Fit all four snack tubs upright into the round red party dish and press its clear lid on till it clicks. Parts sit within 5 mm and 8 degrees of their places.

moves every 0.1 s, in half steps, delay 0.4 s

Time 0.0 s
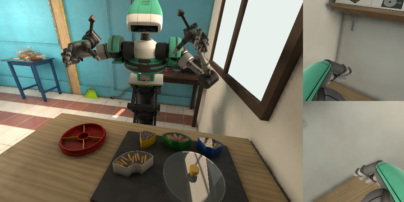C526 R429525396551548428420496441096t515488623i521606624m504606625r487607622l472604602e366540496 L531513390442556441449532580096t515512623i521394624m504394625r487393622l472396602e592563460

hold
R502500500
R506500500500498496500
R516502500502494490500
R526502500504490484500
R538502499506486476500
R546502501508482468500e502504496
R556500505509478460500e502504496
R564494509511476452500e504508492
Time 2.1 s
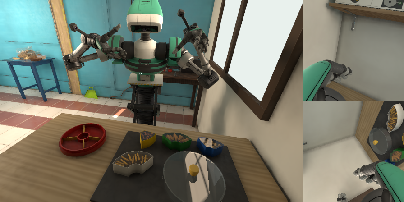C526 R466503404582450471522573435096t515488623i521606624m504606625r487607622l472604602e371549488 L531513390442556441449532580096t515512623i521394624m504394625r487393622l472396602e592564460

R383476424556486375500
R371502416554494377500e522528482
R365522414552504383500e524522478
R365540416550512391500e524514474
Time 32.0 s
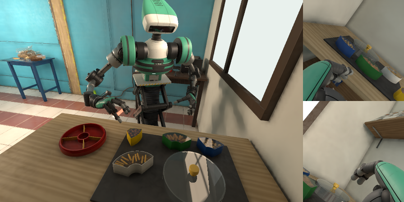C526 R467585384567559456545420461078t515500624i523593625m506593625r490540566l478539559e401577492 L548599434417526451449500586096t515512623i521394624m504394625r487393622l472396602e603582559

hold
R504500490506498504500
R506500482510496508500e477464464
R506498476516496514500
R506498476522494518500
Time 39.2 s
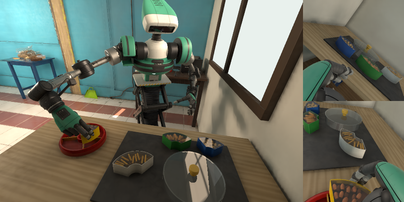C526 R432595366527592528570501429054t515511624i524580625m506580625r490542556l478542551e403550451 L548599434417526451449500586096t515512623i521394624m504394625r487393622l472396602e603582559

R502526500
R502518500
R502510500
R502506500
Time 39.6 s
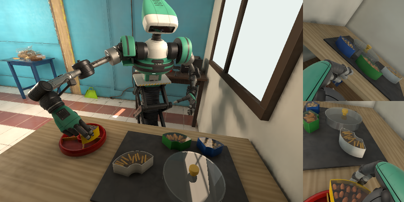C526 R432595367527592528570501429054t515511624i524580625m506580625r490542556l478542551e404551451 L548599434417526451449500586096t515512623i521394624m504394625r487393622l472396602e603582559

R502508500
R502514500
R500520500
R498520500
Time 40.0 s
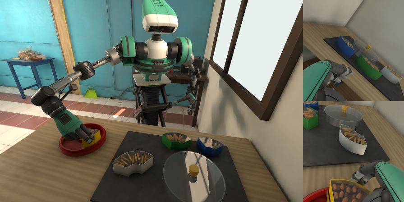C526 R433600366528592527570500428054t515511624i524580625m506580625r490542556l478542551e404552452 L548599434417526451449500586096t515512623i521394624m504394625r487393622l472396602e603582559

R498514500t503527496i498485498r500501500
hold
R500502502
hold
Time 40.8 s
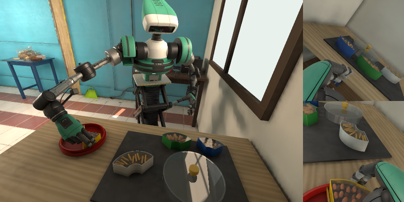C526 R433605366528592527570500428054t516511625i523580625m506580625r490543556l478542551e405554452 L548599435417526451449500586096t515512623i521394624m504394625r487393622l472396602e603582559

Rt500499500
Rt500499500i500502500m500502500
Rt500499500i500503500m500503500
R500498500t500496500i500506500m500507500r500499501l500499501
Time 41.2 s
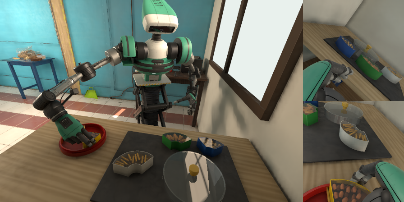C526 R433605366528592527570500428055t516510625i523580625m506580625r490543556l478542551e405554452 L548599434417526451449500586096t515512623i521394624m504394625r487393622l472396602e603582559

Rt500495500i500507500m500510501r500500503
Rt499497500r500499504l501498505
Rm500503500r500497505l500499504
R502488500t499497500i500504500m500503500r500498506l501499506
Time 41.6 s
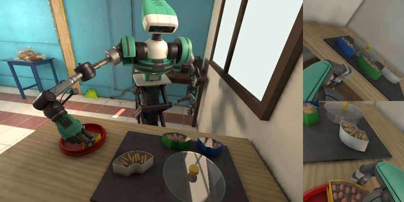C526 R433605366528592527570500428060t516507625i523582625m506581625r490543556l478542551e405554452 L548599434417526451449500586096t515512623i521394624m504394625r487393622l472396602e603582559

R504468498i500504500r500500504
R516448490502504498500r500501503l501499504e498480492
R538436475502512496500r500500502l500500502
R557442463506520494500l500500501
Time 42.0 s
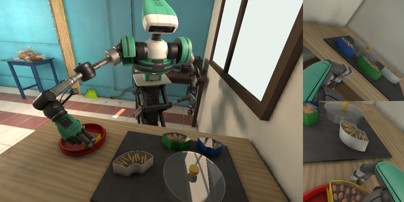C526 R433604366528592527570500428071t515503625i524589625m506590625r490541561l478540555e405554451 L548599434417526451449500586096t515512623i521394624m504394625r487393622l472396602e603582559

R567460457510528488500
R571478451510532486500
R577492449506536490500
R581498449502538498500
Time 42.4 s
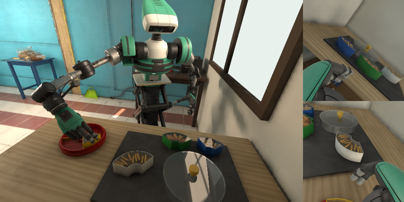C526 R438593363531591526566500425077t515500625i524593626m507593626r490541565l479539559e405551450 L548599434417526451449500586096t515512623i521394624m504394625r487393622l472396602e603582559

R583500451496538508500
R583502451494534512500
R581506451494532512500
R569512459496524508500e538498473
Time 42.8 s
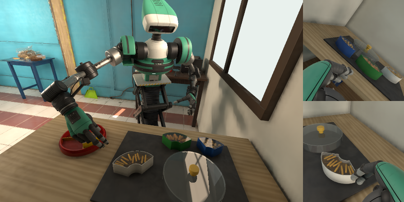C526 R454589352544587523546500411077t515500625i524593625m507593626r490541566l479539559e410552445 L548599434417526451449500586096t515512623i521394624m504394625r487393622l472396602e603582559

R548518469496512504500
R526516482
R510510494498502500500
hold
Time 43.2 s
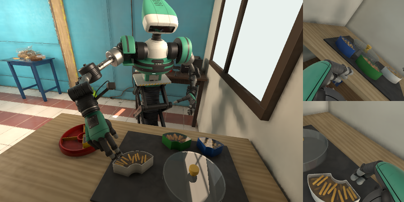C526 R471590341542590511524501403077t515500625i524593625m507593626r490541566l479539559e417553440 L548599434417526451449500586096t515512623i521394624m504394625r487393622l472396602e603582559

hold
hold
R512506502
R526516506
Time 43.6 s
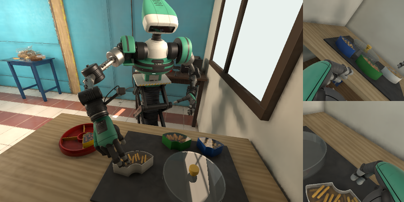C526 R476593338542591508520500402077t515500625i524593625m507593626r490541566l479539559e422553437 L548599434417526451449500586096t515512623i521394624m504394625r487393622l472396602e603582559

R534528508
R534536506500498500500
R524540504
R510538502t500502500i500498500m500497500
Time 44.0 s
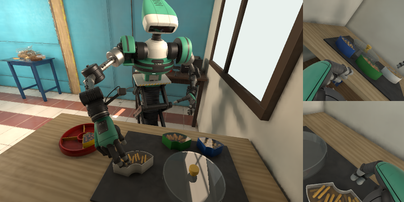C526 R478593338542591508520500402077t515500625i524593625m507593626r490541566l479539559e422553437 L548599434417526451449500586096t515512623i521394624m504394625r487393622l472396602e603582559

R500532500t500504500i500496500m500495500
R500522502i500496500
R500512502t500504500i500495500m500495500
R500504500t500504500i500495500m500495500
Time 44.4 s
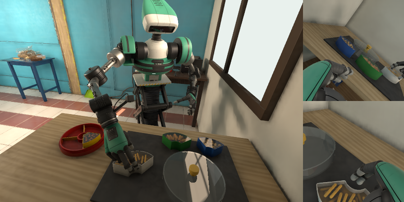C526 R484601340542591509521500402077t515500625i524593625m507593626r490541566l479539559e425556437 L548599434417526451449500586096t515512623i521394624m504394625r487393622l472396602e603582559

Rt500504500i500495500m500495500
Rt500504500i500495500m500495500
Rt500499500i500495500m500495500
Ri500495500m500495500
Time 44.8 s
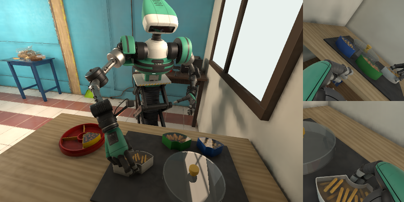C526 R484605340542591509521500402068t515505625i523587625m506587626r490541566l479539559e426558437 L548599434417526451449500586096t515512623i521394624m504394625r487393622l472396602e603582559

Ri500499500m500498500
Rt500510500i500497500m500496499r500500499l500500499
Rt501521499i499492499m500492498r500500497l500500497
Rt501529496i499488498m499488496
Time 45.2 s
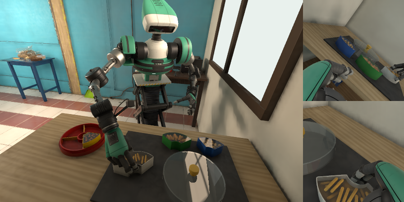C526 R484605340541591509521500402060t515506625i523582625m506581626r490541566l479539559e426558437 L548599434417526451449500586096t515512623i521394624m504394625r487393622l472396602e603582559

Rt501526496r500500497l501501497
Rt501527496i499487498m499486496r500500497l501501498
R500496500m500486497l501501498
R500490500r500500497l500500498
R500482500l500500498
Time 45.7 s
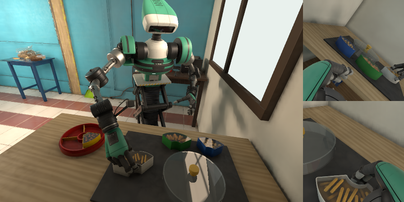C526 R484605340541591509521500402057t515508625i523580625m507580625r490541564l479539558e426558437 L548599434417526451449500586096t515512623i521394624m504394625r487393622l472396602e603582559

R500474500r500501497l500500498
R500470502
R500468502r499501498l500501498
R500478500
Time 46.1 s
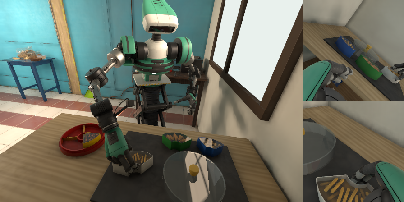C526 R484604340541591509521500402056t515509624i523579625m507579625r490541560l479540554e426558437 L548599434417526451449500586096t515512623i521394624m504394625r487393622l472396602e603582559

hold
Ri500487498r500501499l500501499
hold
hold
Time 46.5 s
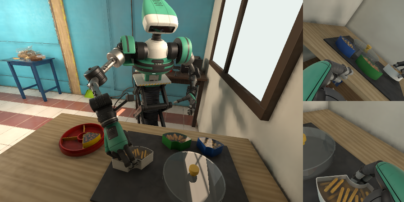C526 R484599340542591509521500402056t515509624i523579625m507579625r490541557l479541552e425556437 L548599434417526451449500586096t515512623i521394624m504394625r487393622l472396602e603582559

R500498500e504506500
Re512518502
R502498500e518528504
Re522530506
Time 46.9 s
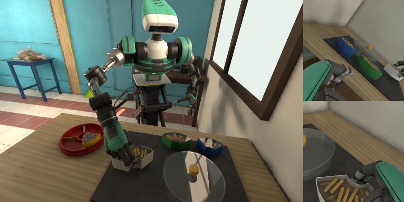C526 R484598340542591509521500402056t515509624i524579625m507579625r490542556l478542551e425556437 L548599434417526451449500586096t515512623i521394624m504394625r487393622l472396602e603582559

R500498500e522530506
R500496500e522526504
Re516518502
hold
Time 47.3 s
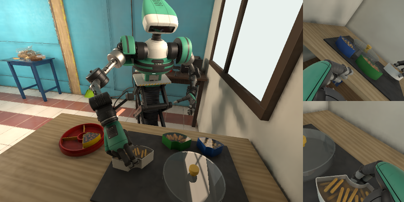C526 R484598339542590509521500402056t515509624i524579625m507579625r490542556l478542551e427559438 L548599434417526451449500586096t515512623i521394624m504394625r487393622l472396602e603582559

hold
hold
R494480506
R484462514500502502500
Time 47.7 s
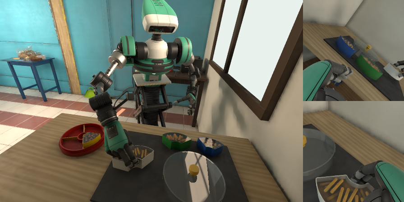C526 R484598340542590509521500402056t515509624i524579625m507579625r490542556l478542551e431565438 L548599434417526451449500586096t515512623i521394624m504394625r487393622l472396602e603582559

R462456535500510502500
R445464555500518500500
R435476565500528500500
R435486567502534500500
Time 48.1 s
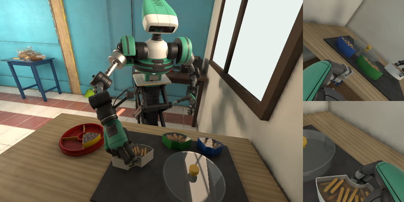C526 R484597340542590509521500402056t515509624i524579625m507579625r490542556l478542551e431564439 L548599434417526451449500586096t515512623i521394624m504394625r487393622l472396602e603582559

R437492565502538498500
R437496563502538498500
R437500563502538500500
R435500565502538500500
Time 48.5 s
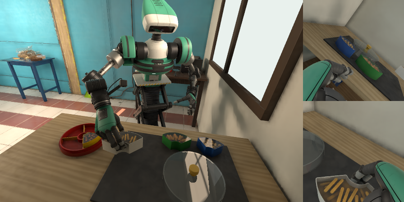C526 R473590349541591503508500400056t515509624i524579625m507579625r490542556l478542551e416565448 L548599434417526451449500586096t515512623i521394624m504394625r487393622l472396602e603582559

R435500565502538500500t503527496r500501500
R441500563502538500500e455462565
R443500563502538500500e477506566
R441502563502536500500e493538572
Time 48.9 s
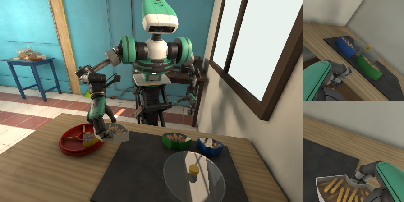C526 R458588364541591490477500403056t515509624i524579625m507579625r490542556l478542551e400561462 L548599434417526451449500586096t515512623i521394624m504394625r487393622l472396602e603582559

R437506563502532500500e501550578
R437506559500528500500e507546578
R447512547502518500500
R464514531502508502500
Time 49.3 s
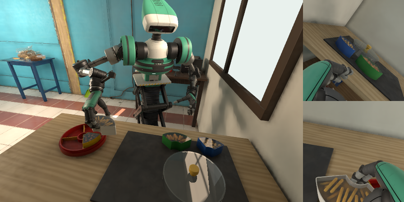C526 R445588377537590479451500413056t516509624i524579625m507579625r490543556l478542551e391555476 L548599434417526451449500586096t515512623i521394624m504394625r487393622l472396602e603582559

R482512516
hold
hold
hold
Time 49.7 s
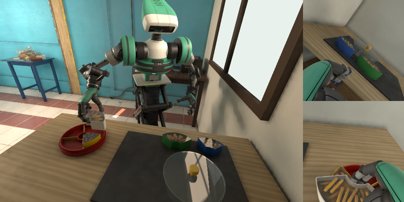C526 R433590388534590474437501422056t516509624i524579625m507579625r490543556l478542551e392564492 L548599435417526451449500586096t515512623i521394624m504394625r487393622l472396602e603582559

R490510498498502500500
R482522496
R486532498
R494532500
R498528500
